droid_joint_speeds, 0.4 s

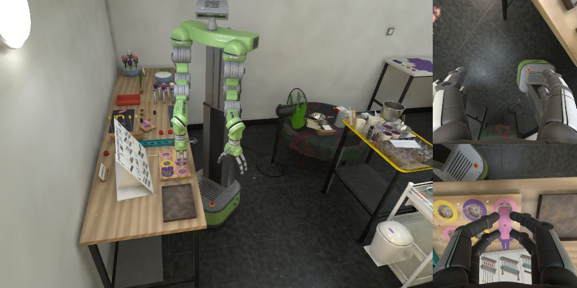R joints -40 25 52 16 37 -114 30, 505 156 114, 0 0 -100, 68 73 0, 16, tips 18 -16 146, 18 16 147, -18 16 147, -18 -16 146. L joints 36 -25 83 52 54 -140 108, 397 429 143, 0 0 -100, 0 -100 0, 126, tips 18 74 147, 18 -74 147, -18 -74 147, -18 74 147. Torso joints 805. Base. Camera 1407 1015 1122, -67 -46 -58, -59 81 4

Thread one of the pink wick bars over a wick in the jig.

[0.00, 0.03, -0.17, 0.02, -0.08, 0.16, -0.10, 0.99, 0.000, 0.000, 0.000, 0.000, 0.000, 0.000, 0.000, 0.000, 0.000, 0.000, 0.000, 0.000, 0.00, 0.00, 0.00, 0.00, 0.00, 0.00, 0.00, 0.00, 0.000, 0.000, 0.000, 0.000, 0.000, 0.000, 0.000, 0.000, 0.000, 0.000, 0.000, 0.000, 0.000, 0.000, 0.000, 0.000]
